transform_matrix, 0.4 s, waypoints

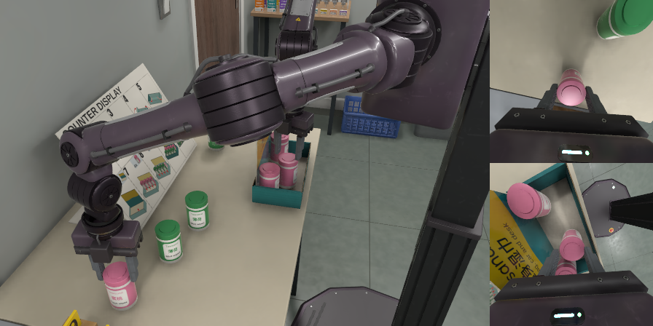R 313 22 109, 0 0 -100, -100 5 0, 49. L 452 533 82, 0 0 -100, -91 -41 0, 53. Base. Camera -20 898 712, 39 -73 -57, -89 -46 0
right matrix: -0.048 -0.999 0.002 0.313 -0.999 0.048 -0.001 0.022 0.001 -0.002 -1.000 0.109; gripper: 0.049
left matrix: 0.413 -0.911 -0.001 0.452 -0.911 -0.413 0.001 0.533 -0.001 0.001 -1.000 0.082; gripper: 0.053
base: 0.000 0.000 0.000

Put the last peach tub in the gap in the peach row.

right matrix: 0.622 -0.783 -0.001 0.310 -0.783 -0.622 -0.003 0.021 0.002 0.003 -1.000 0.109; gripper: 0.020
left matrix: 0.413 -0.911 -0.001 0.452 -0.911 -0.413 0.002 0.533 -0.002 0.000 -1.000 0.082; gripper: 0.047
